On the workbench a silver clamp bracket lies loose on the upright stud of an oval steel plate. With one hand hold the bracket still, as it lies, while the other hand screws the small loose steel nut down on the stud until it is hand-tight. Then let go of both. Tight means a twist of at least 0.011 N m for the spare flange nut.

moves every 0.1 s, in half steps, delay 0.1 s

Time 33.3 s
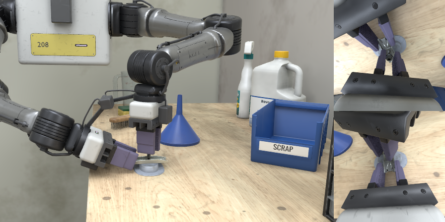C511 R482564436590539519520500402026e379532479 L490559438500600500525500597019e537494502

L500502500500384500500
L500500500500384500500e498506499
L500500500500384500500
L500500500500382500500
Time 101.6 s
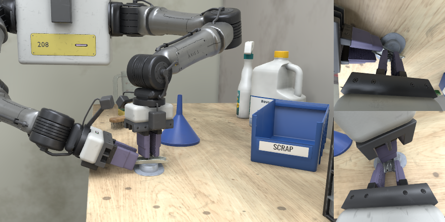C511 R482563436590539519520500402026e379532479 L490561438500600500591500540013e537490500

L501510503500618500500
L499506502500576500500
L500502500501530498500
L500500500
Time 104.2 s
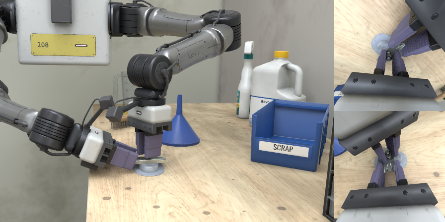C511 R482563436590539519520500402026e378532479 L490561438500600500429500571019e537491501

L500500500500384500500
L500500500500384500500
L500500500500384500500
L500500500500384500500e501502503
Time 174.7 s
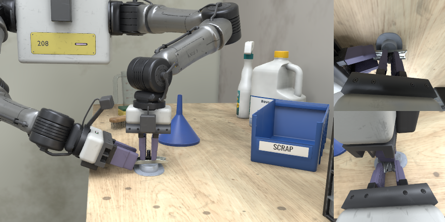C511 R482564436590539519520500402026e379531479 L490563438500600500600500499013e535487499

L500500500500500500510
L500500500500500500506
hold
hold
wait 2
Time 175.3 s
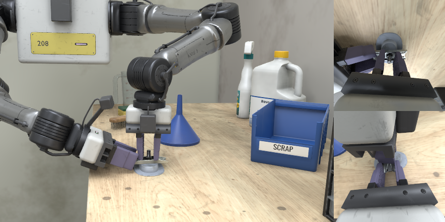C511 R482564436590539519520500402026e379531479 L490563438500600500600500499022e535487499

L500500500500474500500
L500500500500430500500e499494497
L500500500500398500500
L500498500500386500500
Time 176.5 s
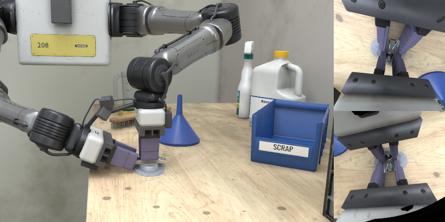C511 R482564436590539519520500402026e378532479 L490563438500600500469500595019e535487499

L500500500
hold
L500500500500500500500
hold
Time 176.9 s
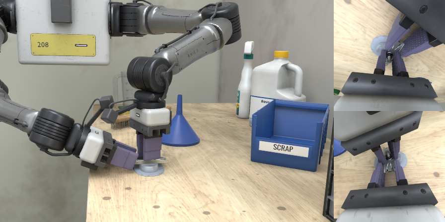C511 R482564436590539519520500402026e379532479 L490563438500600500450500587019e535487499

hold
L500500500500500500497
hold
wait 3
L500500500500500500497
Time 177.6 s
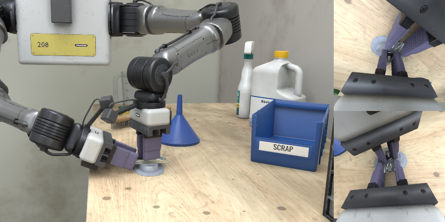C511 R482564436590539519520500402026e378532479 L490563438500600500450500587016e535487499

hold
L500500500500500500497
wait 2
L500502500500500500496
L499504502500500500508
L499506502500524500500
L499506502500566500500
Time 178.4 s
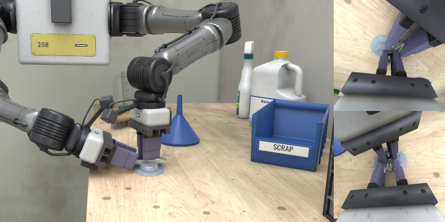C511 R482564436590539519520500402026e378532479 L490563438500600500450500587013e535487499

L499506502500598500500
L499506502500608500500e497498497
L499506502502610501500
L499506502502612501500
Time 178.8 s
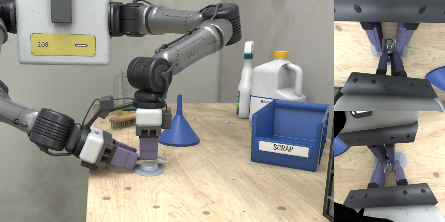C511 R482564436590539519520500402026e378532479 L490563438500600500506500600014e535487499

L501506503500612500500e500502500
L501504503500612500508
L501504503500588500500
L500502500500546500508
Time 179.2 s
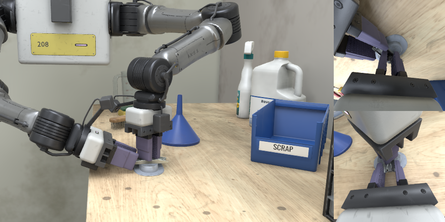C511 R482564436590539518520500402026e379532479 L490563438500600500575500566015e535487499

L500500500
R498500499500498500500
hold
hold
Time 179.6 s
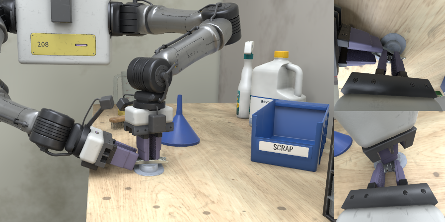C511 R482564436590539519520500402026e379532479 L490563438500600500587500550015e535487499

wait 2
R500500500500500500522 L502500501500500500510
L502500501500500500509
hold
L500500500
hold
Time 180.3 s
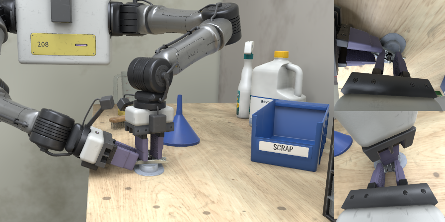C511 R482564436590539519520500402026e379532479 L490563438500600500587500550025e535487499

hold
hold
hold
R496498500 L498496499
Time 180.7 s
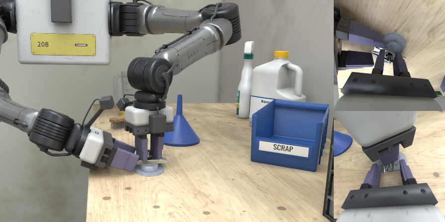C511 R482564436590539519520500402048e379532479 L490563438500600500587500550024e535487499

R487496499 L498488499
R474494496 L498472499
R461488491 L500454500e507472505
R453480489 L500436500e509464506
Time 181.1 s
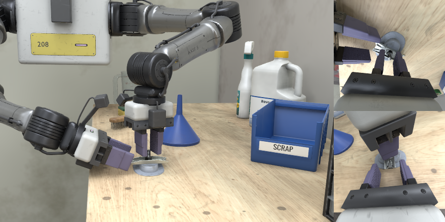C511 R479562435590539519520500402048e376532478 L490559438500600500587500550024e536486499

R450474490 L501424498
R454474492 L500426500
R464478492 L500438500
R480484496 L500460500
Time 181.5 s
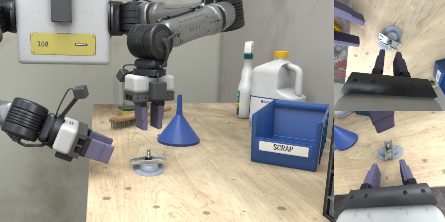C511 R469557433590539519520500402048e365532476 L490544437500600500587500550024e537479501

L500482500
R500498500
R500500500
hold
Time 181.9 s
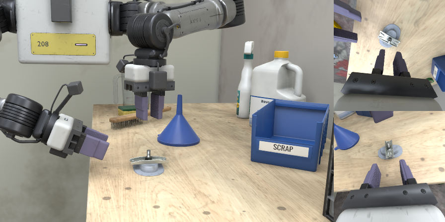C511 R467556433590539519520500402048e362532476 L490540438500600500587500550024e538476501

hold
hold
hold
hold
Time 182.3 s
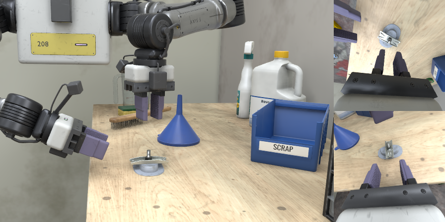C511 R467556433590539519520500402048e362532476 L490541438500600500587500550024e538476501

hold
hold
hold
hold
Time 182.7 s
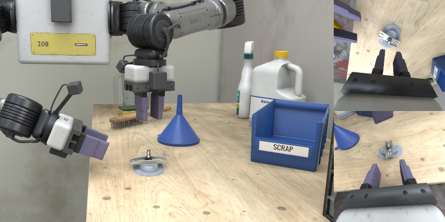C511 R467556433590539519520500402048e362532476 L490541438500600500587500550024e538476501

done
